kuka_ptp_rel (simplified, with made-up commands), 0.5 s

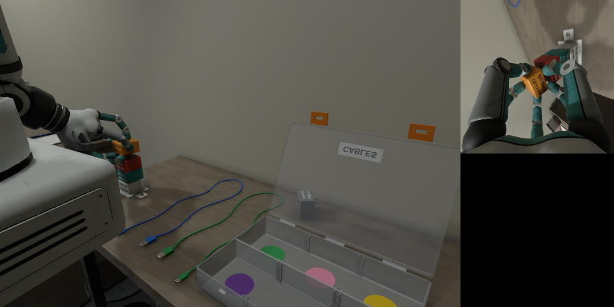R joints -60 28 135 -98 46 50, 432 286 887, 77 -10 -63, -7 97 -24, 44, tips 0 -31 146, 27 -9 145, 16 23 145, -18 25 146, -30 -9 145. Torso joints 663. Base. Camera 14 -338 1120, 77 54 -35, 56 -83 -4

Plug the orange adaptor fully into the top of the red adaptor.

PTP_REL {A1 0.03, A2 -0.50, A3 0.15, A4 0.29, A5 -0.06, A6 -0.46}
GRIP(46.1)
SET_thumb({thumb_x 0.0, thumb_y -10.3, thumb_z 3.9})
SET_index({index_x 4.4, index_y 0.1, index_z 1.3})
SET_middle({middle_x 5.2, middle_y 4.8, middle_z 2.4})
SET_ring({ring_x -7.8, ring_y 10.0, ring_z 4.9})
SET_little({little_x -7.8, little_y -1.8, little_z 2.2})
